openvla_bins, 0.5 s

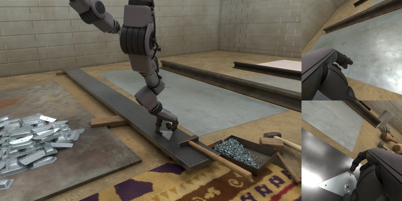R 78 150 1085, 5 95 31, 93 -16 33, 33, tips 14 14 114, 24 79 116, 5 43 71, -11 41 62, -27 38 56. L 17 -166 1387, 4 95 31, -29 31 -91, 96, tips 15 12 123, 26 -105 124, 5 -106 125, -16 -106 122, -40 -102 103. Base. Camera 549, -4 -95 -31

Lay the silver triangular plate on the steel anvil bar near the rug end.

128 128 128 128 127 129 122 128 124 130 129 133 130 128 128 130 128 128 129 128 128 129 128 128 128 128 128 128 255 128 128 128 128 128 128 128 128 128 128 128 128 128 128 128 128 128 128
